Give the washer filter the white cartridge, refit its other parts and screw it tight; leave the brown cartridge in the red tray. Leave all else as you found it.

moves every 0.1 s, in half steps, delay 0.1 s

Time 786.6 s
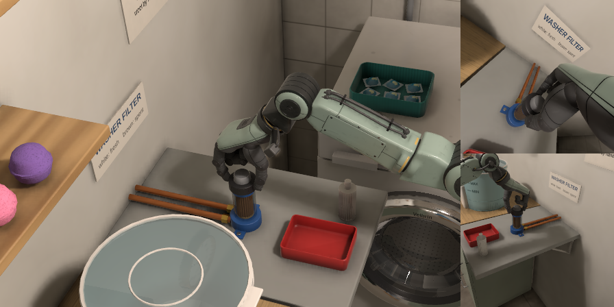C540 R484766545500600500406500533034t520520649i519592650m508554577r487550568e589729504

R501500502498436501500
R499500503500434500500
R499500503500432500500
R499500503497430499500
R499500503497426499500
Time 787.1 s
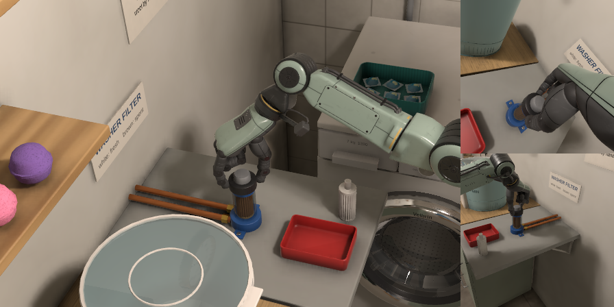C540 R485766545500600501404500471034t520520648i520592650m508554576r487552568e582724514

R499498503499422498500
R499498503499422498500
R498498501497426499500
R498498501499430498500
R498498501499436498500
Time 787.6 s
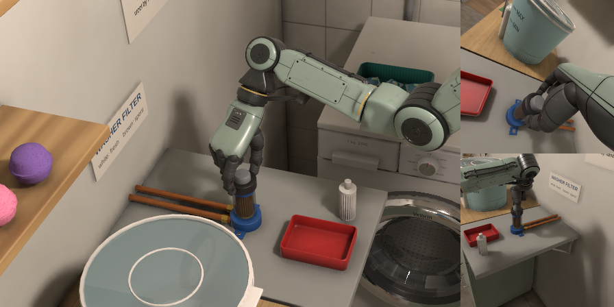C540 R485766545499600501446500416034t520520648i520592650m508554576r487552568e566710526

R498498501499444498500
R498498501499464498500
R498498501499486498500
hold
hold
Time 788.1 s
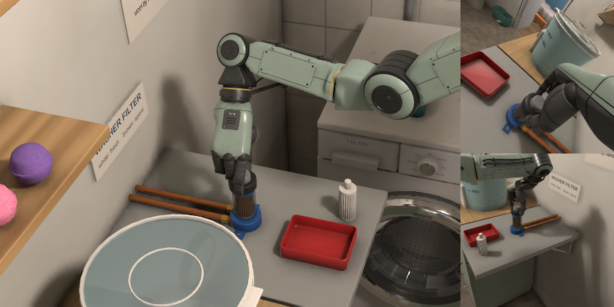C540 R485765545499600500478500402034t520520648i520592650m508554576r487552568e558701530

R498498501501504497500t499511499i501489499
R498500501501506497500t500502500i500497500
R498500501500506500500t500499500i500501500
R498500501500508500500
R498500501500524500500t500499500i500501500
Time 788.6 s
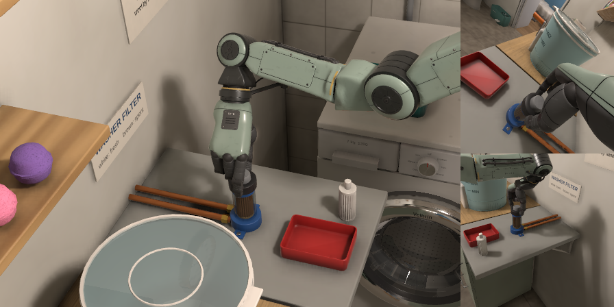C540 R485765545500600500475500403037t520518649i520594650m508554576r487552568e559702529

R500500500500542500500
R502500499500558500500t500496500i500503500
R502500499500568500500t500494500i500506500m500499505r500498504
R502500499500574500500t500496500m500498509r500497507
R502500499501576502500m500498509r500497508
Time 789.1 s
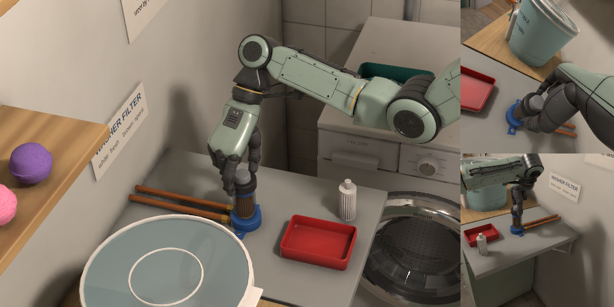C540 R484765546501600500432501427043t520513649i520598650m508554579r487551570e573716521

R502502499501578502500m500500507r500499506
R499502498500576500500t499500500m500500505r500499505
R499500498500572500500
R500500500501570502500r500500502
R500502500501568502500m500500501
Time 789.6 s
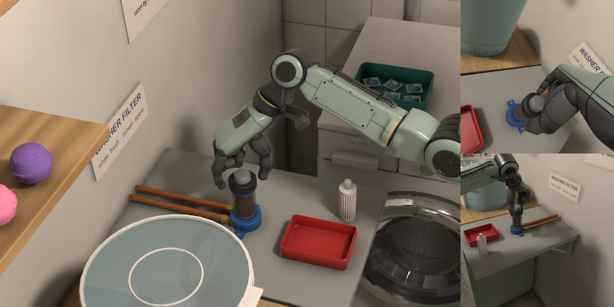C540 R484765545500600499400500490044t519513649i520600650m508552589r487548579e586727509

R500502500500564500500
R499502498502564499500
R499502498502564499500
R499502498502564499500
R500500500502564499500
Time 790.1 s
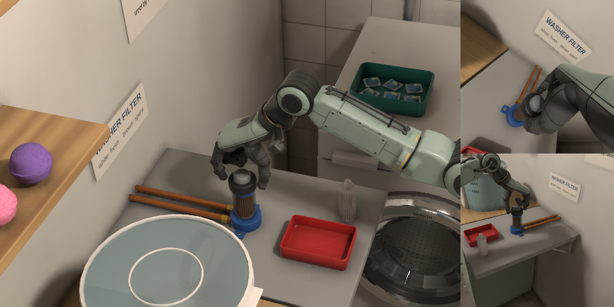C540 R485765545500600499414500550044t519513649i520600650m508552589r487549579e589730501

R500500500502564499500
R499500498502566499500
R499502498502568499500
R497502499502572499500
R499502498501574497500
